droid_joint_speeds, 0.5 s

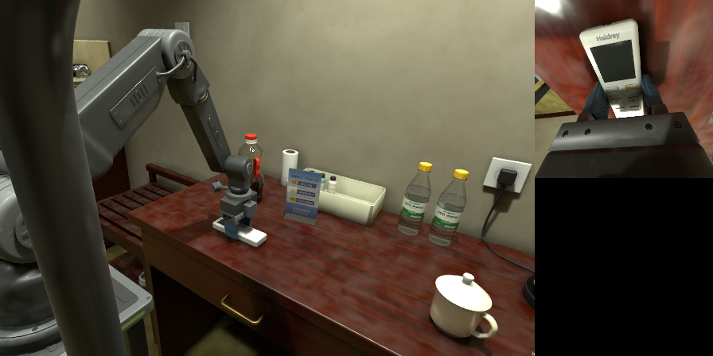R joints -12 53 97 0 31 -78, 459 50 19, 0 0 -100, 100 0 0, 50. Camera -84 -383 467, 78 50 -39, 56 -83 5

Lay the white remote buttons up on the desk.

[0.00, 0.01, -0.01, 0.00, -0.01, 0.00, 0.20]
